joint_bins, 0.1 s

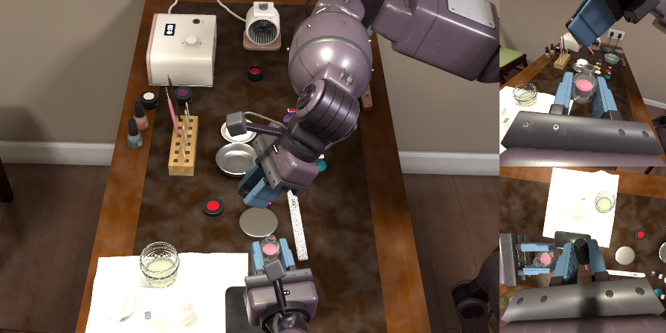R joints 151 43 -78 93 -106 82 -114, 792 98 273, 55 18 -81, 32 -95 1, 20. L joints 127 92 -88 108 23 37 65, 768 169 217, 19 -98 0, -98 -19 -2, 30. Torso joints 22. Camera 806 760 1047, 0 -68 -73, -100 -2 2

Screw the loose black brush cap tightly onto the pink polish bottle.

125 131 129 139 106 111 130 0 128 128 128 128 128 128 128 0 128
